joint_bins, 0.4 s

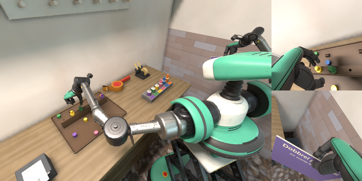R joints 130 87 -73 117 -95 106 -136, 395 -394 342, 0 0 -100, 94 -33 0, 0, tips 15 39 124, 24 52 126, 6 53 125, -10 43 56, -22 42 51. L joints 84 87 -63 73 61 -74 43, 475 697 152, -1 0 -100, -56 -83 1, 41, tips 15 -19 124, 24 -75 125, 6 -75 125, -10 -40 66, -21 -39 60. Torso joints 211. Base. Camera -177 538 717, 72 -27 -63, -34 -94 2

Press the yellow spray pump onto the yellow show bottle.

127 129 127 129 128 127 128 0 128 128 128 128 128 128 128 128 128 128 128 128 128 128 128 135 121 104 90 138 156 110 109 128 128 128 128 128 128 128 128 128 128 128 128 128 128 128 130 128 128 128
